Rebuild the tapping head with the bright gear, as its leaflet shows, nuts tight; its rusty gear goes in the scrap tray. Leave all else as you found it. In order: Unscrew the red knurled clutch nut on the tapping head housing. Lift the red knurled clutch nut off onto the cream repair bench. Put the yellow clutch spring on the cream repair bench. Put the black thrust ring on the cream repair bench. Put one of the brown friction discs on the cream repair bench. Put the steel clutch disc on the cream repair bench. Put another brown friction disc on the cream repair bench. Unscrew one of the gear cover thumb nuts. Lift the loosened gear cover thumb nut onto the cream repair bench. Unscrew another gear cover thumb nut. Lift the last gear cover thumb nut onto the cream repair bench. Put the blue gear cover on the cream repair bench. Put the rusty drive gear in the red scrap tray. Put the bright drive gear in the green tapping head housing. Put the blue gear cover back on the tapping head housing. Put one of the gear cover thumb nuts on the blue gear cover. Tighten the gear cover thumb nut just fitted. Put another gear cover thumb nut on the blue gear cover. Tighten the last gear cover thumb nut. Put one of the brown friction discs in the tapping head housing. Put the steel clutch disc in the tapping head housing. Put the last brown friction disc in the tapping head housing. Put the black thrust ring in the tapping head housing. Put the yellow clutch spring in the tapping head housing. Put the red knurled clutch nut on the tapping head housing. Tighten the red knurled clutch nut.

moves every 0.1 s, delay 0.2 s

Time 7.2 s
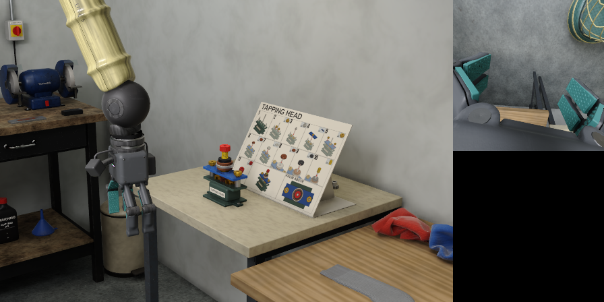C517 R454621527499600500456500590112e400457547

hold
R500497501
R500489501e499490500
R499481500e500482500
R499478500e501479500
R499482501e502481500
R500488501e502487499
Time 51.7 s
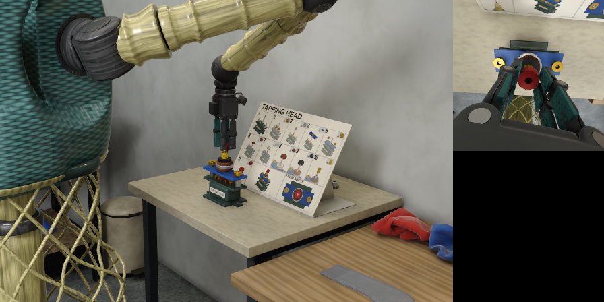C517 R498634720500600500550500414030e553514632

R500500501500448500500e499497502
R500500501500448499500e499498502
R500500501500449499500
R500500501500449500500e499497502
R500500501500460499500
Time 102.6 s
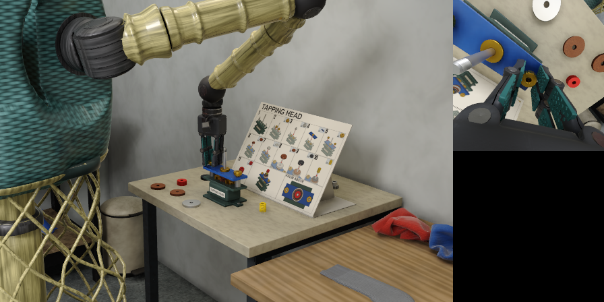C517 R488652733500600500410500543022e549519660

R499499501500449500500e496492505
R499499501500449500500
R500499501500449500500e496493505
R500499501500449500500e497494503
R500499501500450500500e496493505
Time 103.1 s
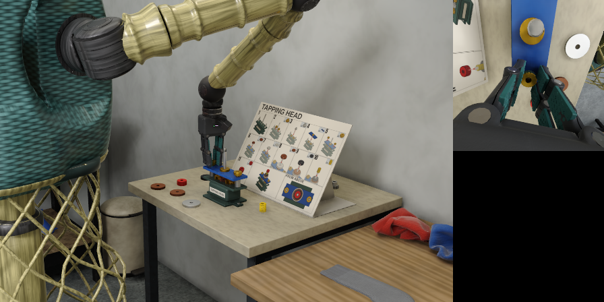C517 R488651733500600500414500449022e547514664

R500499501500449500500e496493505
R500499501500449500500e495493506
R500499501499450500500e496493505
R500499501499449500500
R500499501500449500500e496493504
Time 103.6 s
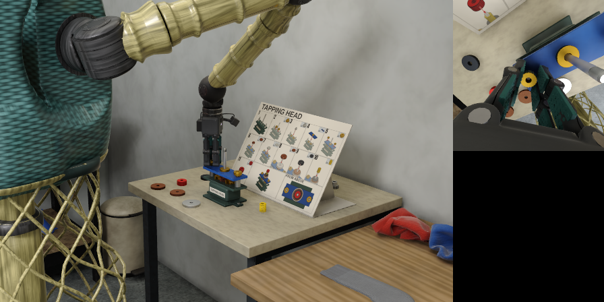C517 R488651733500600501494501400022e545511666

R499499501500449499500e496494505
R500499501500450499500e496494505
R500499501500450500500
R500499501500449500500e496494504
R500499501500449499500e497495504
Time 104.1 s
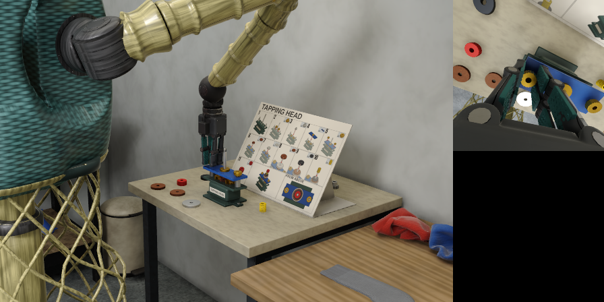C517 R488651733500600500579501438021e543507669

R500499501500449499500e496495505
R500499501500449499500
R500499501500453499500e496495504
R500499501500471499500
R500499501500490500500
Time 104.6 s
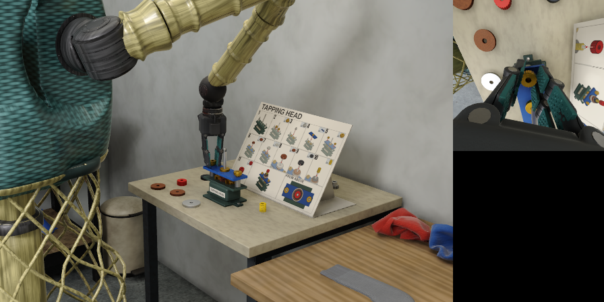C517 R488651733499600500598501521021e540504671

hold
hold
R500499501500500500512
hold
hold
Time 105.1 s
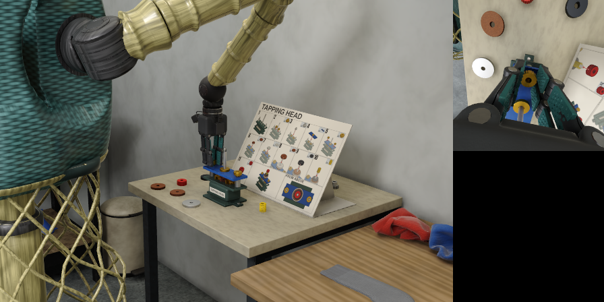C517 R488651733500600500584500554021e540504672

R499499500500501500500
R499500499500504500500
R500500500500522500500e502502498
R500500500500541500500e503504497
R500500500500549500500e503505497
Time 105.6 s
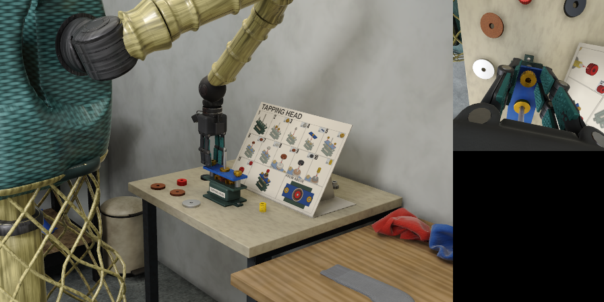C517 R488651733500600500585500552034e540503672

R499500499500550500500e504505495
R499500500500551500500e504506495
R499500500500551500500e504505495
R500500501500551500500e503505497
R500500500500551499500e504505496
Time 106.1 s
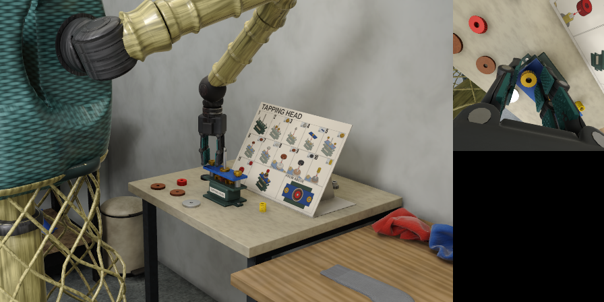C517 R488651733499600500591501458034e542506669

R500500500500550499500
R499500500501550500500e504506495
R499499500501551500500e505508493
R500500500500551500500
R500500500500551500500e504507496
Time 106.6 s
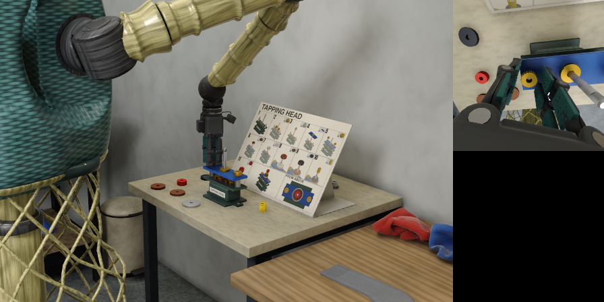C517 R488651733500600500516500401034e544509667

R499500500500551500500
R500500500500550500500e504508495
R500500500500550500500
R500500500501551500500e504508494
R499500501501551500500e505509493
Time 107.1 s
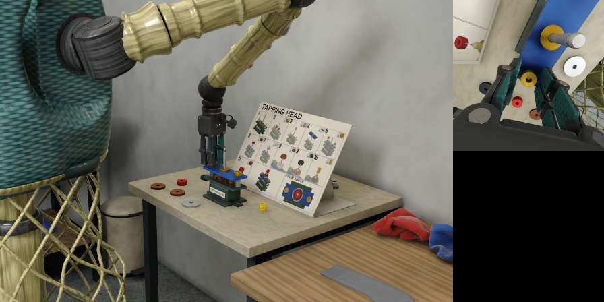C517 R488651733500600500428500431034e546513665

R499500500500551500500e504509495
R500499500500550500500e503508496
R500500500500550500500e504508495
R500500500500551500500
R500500500500551500500e504509494
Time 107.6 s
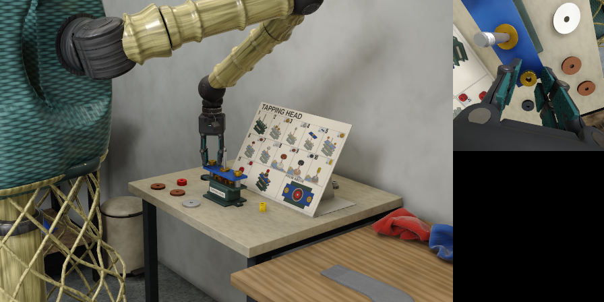C517 R488651733500600500402500521034e548517662

R499500500500551500500
R499500500501551500500e503509495
R499499500501547500500
R500500500500529500500e503507495
hold
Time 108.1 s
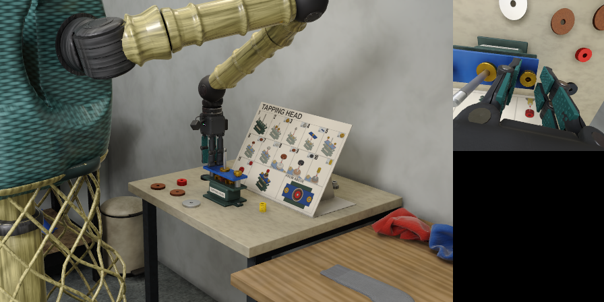C517 R488651733500600500462500592034e550521659

R500500500500501500500
R499500500500500500466
R499500500
hold
hold
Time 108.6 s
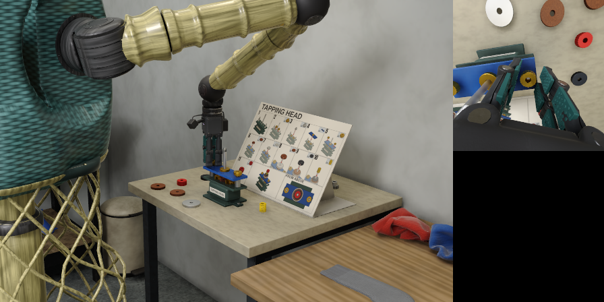C517 R488651733500600500478500598027e551523658

R500500500500496500500
R499500501500478500500
R499499501500459500500e497493505
R499499501500451500500
R500499501500449500500e497491504
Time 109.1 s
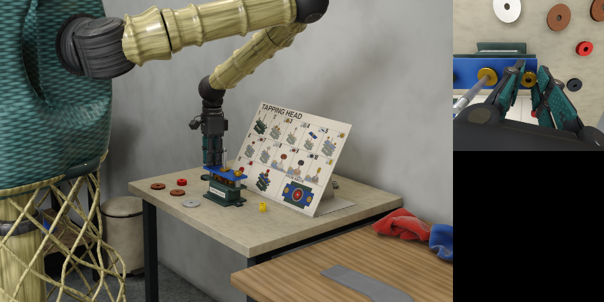C517 R488651733500600500456500590022e550522659

R500499501500449500500
R500499501500449500500e496492505
R500499501500449500500e496493505
R500499501500450500500e496493505
R499499501500450500500e496492506
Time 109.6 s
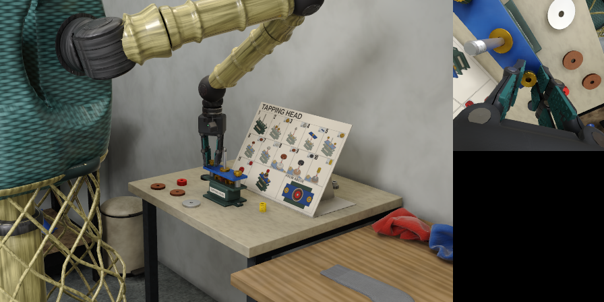C517 R488651733500600500401500514022e548518661

R499499501500449500500e495492507
R500499501500449500500e495492506
R500499501500449499500e496493505
R500499501500449499500e496493505
R500499501500449500500e495493506
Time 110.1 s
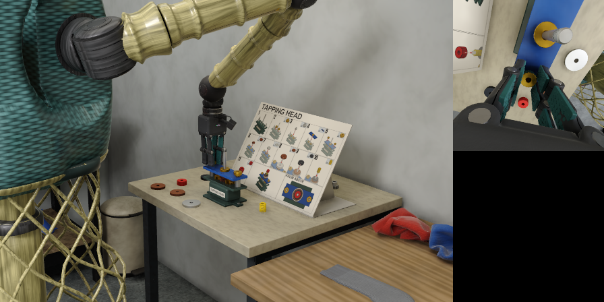C517 R488651733500600500432500427022e546513664

R499499501500449500500e495493506
R499499501500450499500e495493507
R499499501500449499500e496493505
R500499501500449500500
R500499501500449500500e496494504
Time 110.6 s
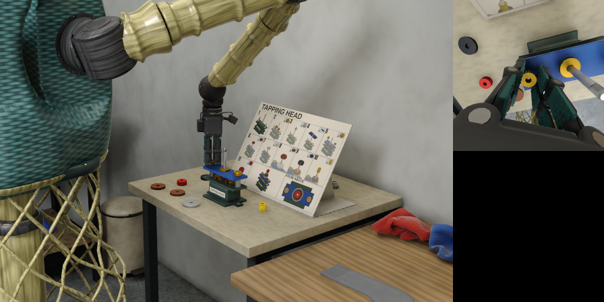C517 R488651733500600500522500403022e544510666

R500499501500449499500
R500499501500449500500e496495505
R500499501500450500500e497496503
R499499501500449499500e496495505
R499499501500449499500e496495505
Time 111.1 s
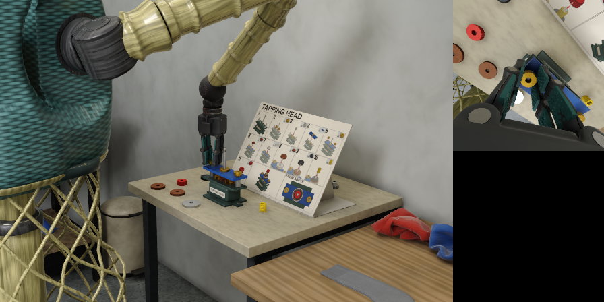C517 R488651733499600500593501464022e542506669

R500499501500450500500
R500499501500453500500e496495504
R500499501500470499500
hold
hold
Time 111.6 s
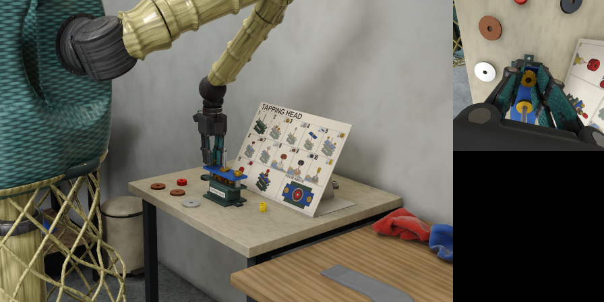C517 R488651733499600500586501551022e540503671

hold
R500499501500500500512
hold
hold
R499500500
R499500500500512499500e501502500
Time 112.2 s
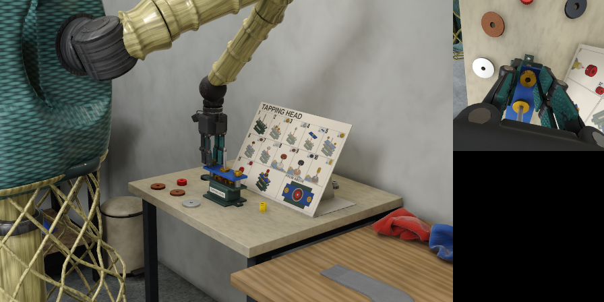C517 R488651733499600500584501554034e540503671

R499500500500533499500
R500500500500547500500e503505497
R500500500500550500500e505507494
R500500499500550500500
R499500500501551500500e504505496
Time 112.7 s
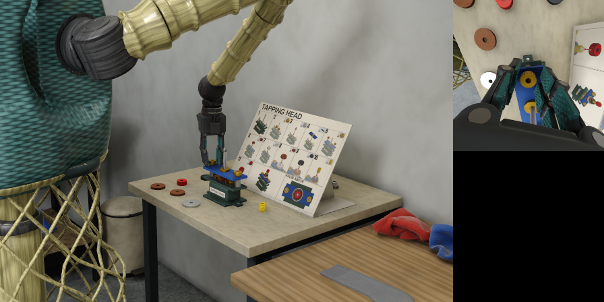C517 R488651733500600500599500515034e541504671

R499500501501551500500
R500500500500551500500e504506495
R500500500500551500500
R500500500500550500500e505506494
R500499500500550500500
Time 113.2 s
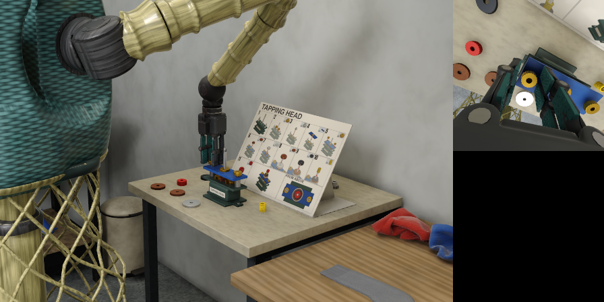C517 R488651733500600500568500427034e543507668

R499500500500551500500e504507496
R499500500500551500500e505508494
R500500500501551500500e505508493
R500500500501551500500
R499500500500551500500e503507497
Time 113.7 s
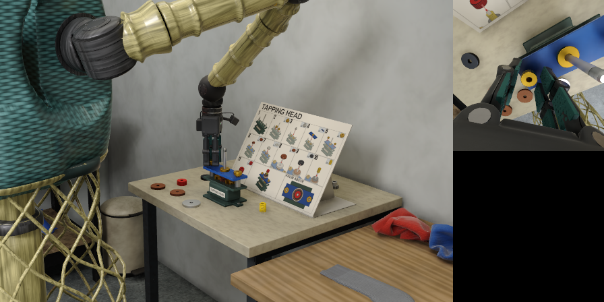C517 R488651733500600500478500403034e545511666

R499500500500550500500e504509495
R500500500500550500500e504508495
R500500500500550500500e504508495
R500500500500551500500
R499500500500551500500e504508495
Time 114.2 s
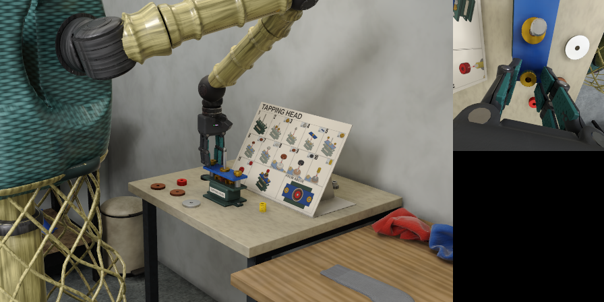C517 R488651733500600500407500463034e547515663

R499500500500551500500
R500500500500551500500e504509494
R500499501500550500500
R500500500500550500500e504509494
R499500500500551500500
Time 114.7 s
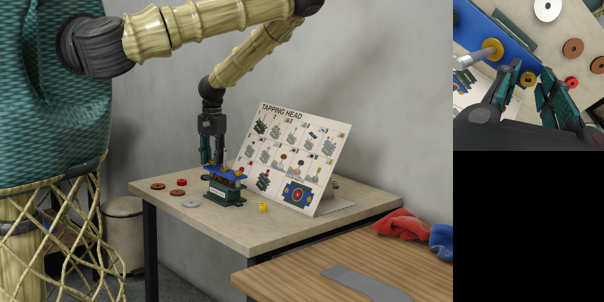C517 R488651733500600500418500557034e549519660

R499500500501539500500e502508496
R500500500501518500500
R500500500500505500500
hold
R499500500500499500466
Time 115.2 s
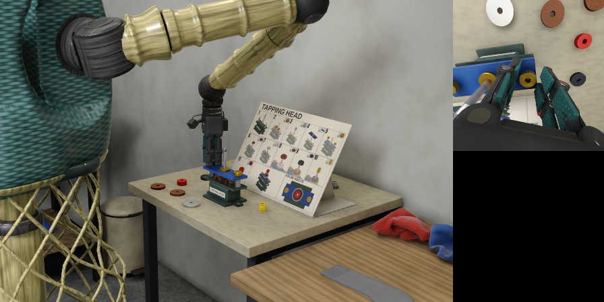C517 R488651733500600500477500597034e551522658

hold
hold
hold
hold
hold
